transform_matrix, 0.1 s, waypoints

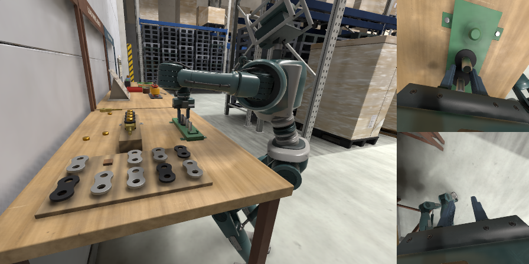R 298 -451 166, 1 0 -100, -20 -98 0, 38. L 436 107 35, 0 -1 -100, -69 -73 1, 34. Base. Camera -65 911 307, 43 -84 -33, -88 -46 4
right matrix: 0.980 -0.199 0.010 0.298 -0.199 -0.980 0.003 -0.451 0.009 -0.005 -1.000 0.166; gripper: 0.038
left matrix: 0.727 -0.687 -0.005 0.436 -0.687 -0.727 -0.010 0.107 0.004 0.011 -1.000 0.035; gripper: 0.034
base: 0.000 0.000 0.000

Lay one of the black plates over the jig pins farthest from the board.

right matrix: 0.981 -0.194 0.012 0.298 -0.194 -0.981 0.005 -0.450 0.011 -0.007 -1.000 0.165
left matrix: 0.737 -0.676 0.000 0.436 -0.676 -0.737 -0.007 0.107 0.005 0.005 -1.000 0.033; gripper: 0.000
base: 0.000 0.000 -0.001
